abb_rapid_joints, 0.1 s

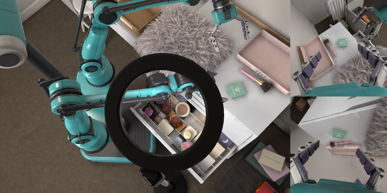R joints -17 14 116 0 50 0, 650 16 123, 61 20 -76, -29 96 1, 116. L joints 14 30 93 44 82 94, 695 163 223, 31 -63 -71, -92 -38 -6, 116. Torso joints 30. Camera 491 -418 1185, -15 34 -93, 99 4 -14
T_ROB_R: MoveAbsJ [-17.3,14.4,115.7,0.3,49.7,0.3], vmax, fine, tool0;
T_ROB_R: g_MoveTo 116.0;
T_ROB_L: MoveAbsJ [14.0,29.6,93.4,44.2,81.7,93.7], vmax, fine, tool0;
T_ROB_L: g_MoveTo 115.7;
Set_torso [30.4];

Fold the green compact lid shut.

Stop;
